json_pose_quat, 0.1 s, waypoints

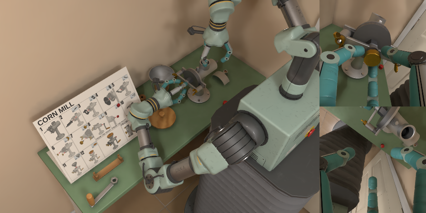R 370 -59 339, 0 0 -100, 13 -99 0, 68, tips 0 -42 146, 37 21 146, -36 21 147. L 450 9 160, -2 -100 -1, -57 0 82, 34, tips 0 25 146, 22 -12 146, -22 -13 146. Base. Camera -194 713 1227, 46 -41 -79, -66 -75 0
{"right": {"position": [0.370, -0.059, 0.339], "rotation": [0.000, 0.998, 0.065, 0.001], "gripper": 0.068, "thumb": [0.000, -0.042, 0.146], "index": [0.037, 0.021, 0.146], "middle": [-0.036, 0.021, 0.147]}, "left": {"position": [0.450, 0.009, 0.160], "rotation": [0.673, 0.678, -0.218, 0.200], "gripper": 0.034, "thumb": [0.000, 0.025, 0.146], "index": [0.022, -0.012, 0.146], "middle": [-0.022, -0.013, 0.146]}, "base": [0.000, 0.000, 0.000]}

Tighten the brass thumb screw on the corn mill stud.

{"right": {"position": [0.370, -0.058, 0.339], "rotation": [0.000, 0.998, 0.070, -0.002], "gripper": 0.069, "middle": [-0.037, 0.020, 0.147]}, "left": {"position": [0.449, 0.010, 0.160], "rotation": [0.702, 0.711, -0.025, 0.010], "gripper": 0.037, "thumb": [0.000, 0.027, 0.146], "index": [0.024, -0.013, 0.146], "middle": [-0.022, -0.012, 0.146]}}
